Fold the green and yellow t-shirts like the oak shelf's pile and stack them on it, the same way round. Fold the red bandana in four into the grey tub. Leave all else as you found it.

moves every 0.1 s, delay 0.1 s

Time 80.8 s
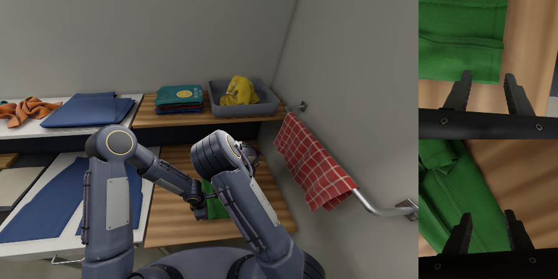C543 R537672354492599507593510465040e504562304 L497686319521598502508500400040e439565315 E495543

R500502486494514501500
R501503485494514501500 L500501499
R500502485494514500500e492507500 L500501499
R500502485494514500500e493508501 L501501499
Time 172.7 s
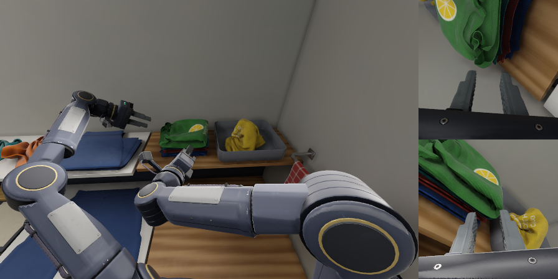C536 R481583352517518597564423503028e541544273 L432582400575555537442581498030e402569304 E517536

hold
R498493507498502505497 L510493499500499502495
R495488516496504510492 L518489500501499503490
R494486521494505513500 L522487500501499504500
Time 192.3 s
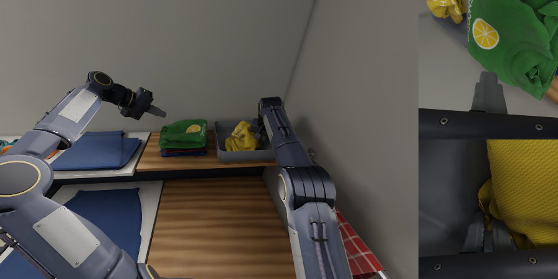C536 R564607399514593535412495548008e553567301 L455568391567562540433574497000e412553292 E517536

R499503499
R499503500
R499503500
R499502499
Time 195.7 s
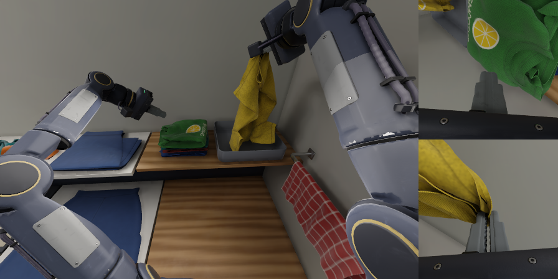C536 R541504379495527596449416520004e551537261 L455568392567562540433574497000e412553292 E517536

R498483477507502507500e499492472
R498492472504502506500e501492468
R498497467501501505500e505493466
R500499462499501505500
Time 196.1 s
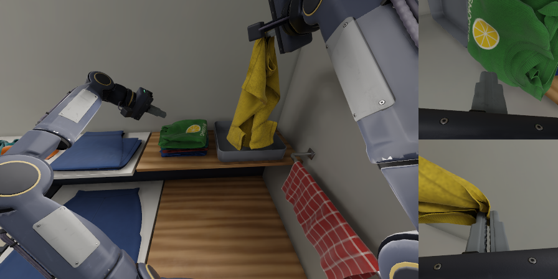C536 R540496370496516599458410513004e551534251 L455568392567562540433574497000e412553292 E517536

R501500457497501505500
R500500453497501504500
R500499449497501504500
R500499451497501504500
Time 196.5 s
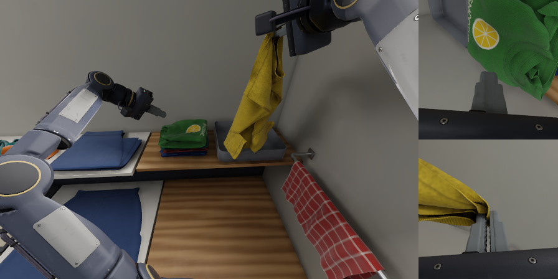C536 R539496354496518598464408516004e557532235 L455568392567562540433574497000e412553293 E517536

R501499467
R501500487499500501500
R500500498
hold
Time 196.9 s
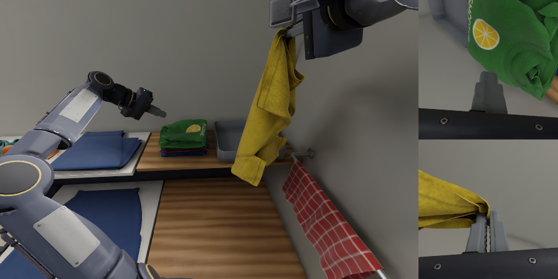C535 R539496341496521598468407519004e564533227 L455568392567562540433574497000e412553293 E517536

hold
hold
hold
hold
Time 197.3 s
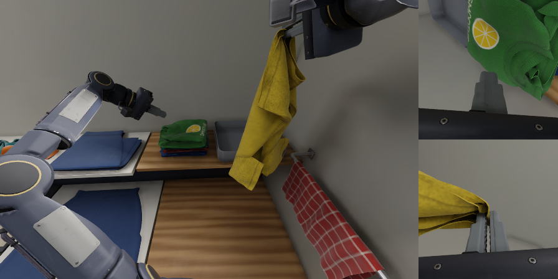C536 R539496341496521598468407519004e564533227 L455568392567562540433574497000e412553293 E517536

hold
hold
hold
hold
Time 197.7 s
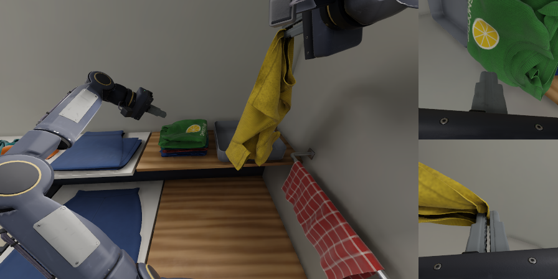C536 R539496341496521598468407519004e564533227 L455568392567562540433574497000e412553293 E517536

hold
hold
hold
hold
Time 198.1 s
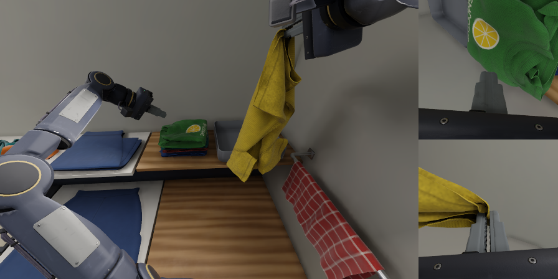C536 R539496341496521598468407519004e564533227 L455568392567562540433574497000e412553293 E517536

hold
hold
hold
hold
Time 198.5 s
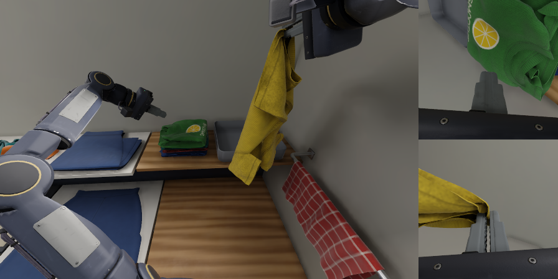C536 R539496341496521598468407519004e564533227 L455568392567562540433574497000e412553293 E517536

hold
hold
hold
hold
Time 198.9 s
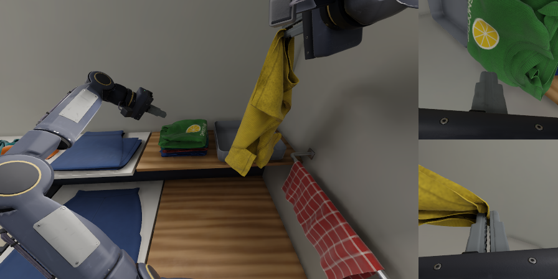C536 R539496341496521598468407519004e564533227 L455568392567562540433574497000e412553293 E517536

hold
hold
hold
hold
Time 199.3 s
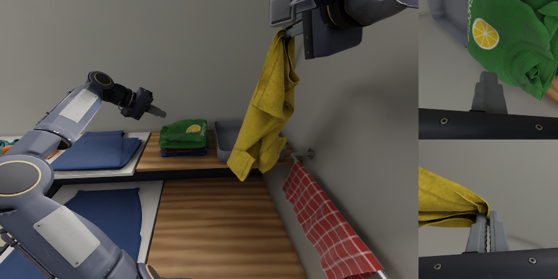C536 R539496341496521598468407519004e564533227 L455568392567562540433574497000e412553293 E517536

hold
hold
hold
hold
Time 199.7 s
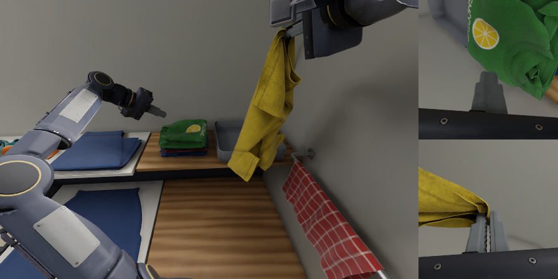C536 R539496341496521598468407519004e564533227 L455568392567562540433574497000e412553293 E517536

hold
hold
hold
hold
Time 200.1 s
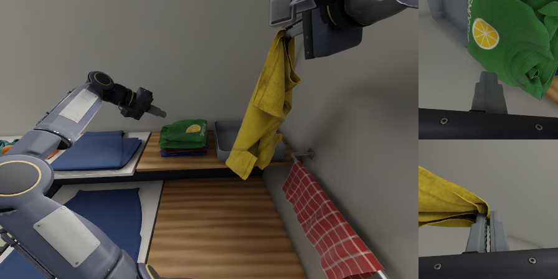C536 R539496341496521598468407519004e564533227 L455568392567562540433574497000e412553293 E517536

hold
hold
hold
hold
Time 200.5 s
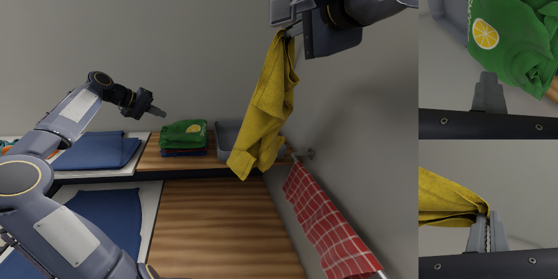C536 R539496341496521598468407519004e564533227 L455568392567562540433574497000e412553293 E517536

hold
hold
hold
hold
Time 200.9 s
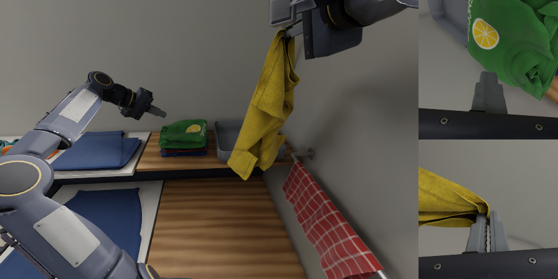C536 R539496341496521598468407519004e564533227 L455568392567562540433574497000e412553293 E517536

hold
hold
hold
hold
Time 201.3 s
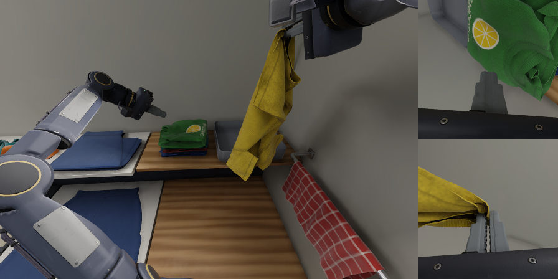C536 R539496341496521598468407519004e564533227 L455568392567562540433574497000e412553293 E517536

hold
hold
hold
hold
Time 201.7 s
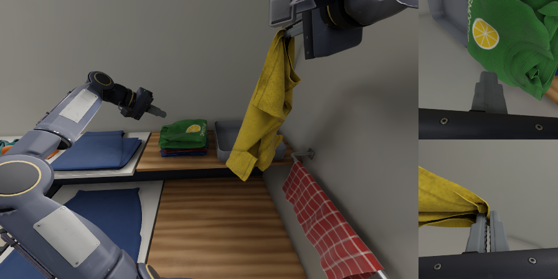C536 R539496341496521598468407519004e564533227 L455568392567562540433574497000e412553293 E517536

hold
hold
B498500502
B490499510
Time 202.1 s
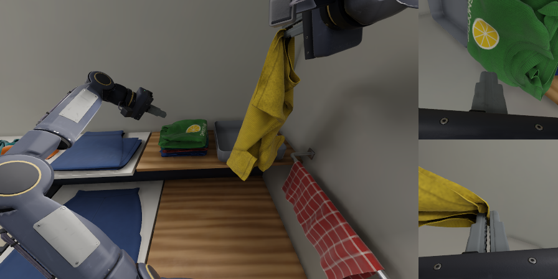C536 R539496341496521598468407519004e564533227 L455568392567562540433574497000e412553293 E517536

B477496523
B463493537
B451491549
B444489556
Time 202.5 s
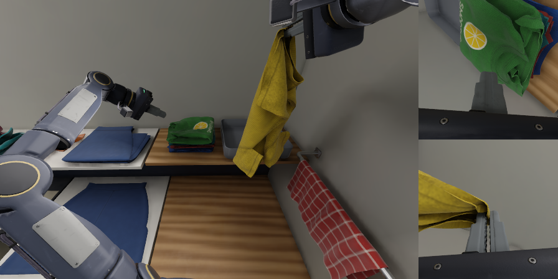C536 R539496340496522598468407519004e564533225 L455568391567562540433574497000e412553290 E517536

B439488561
B440488561
B443489557
B451491549
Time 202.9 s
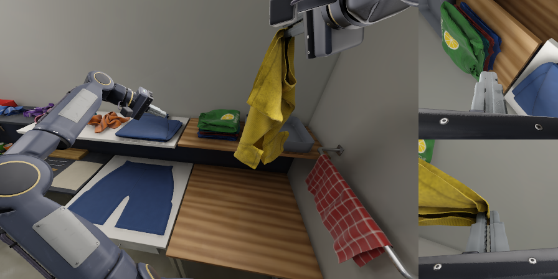C535 R539496340496521598468407519004e564533227 L455568392567562540433574497000e412553293 E517536

B463493538
B476496525
hold
hold
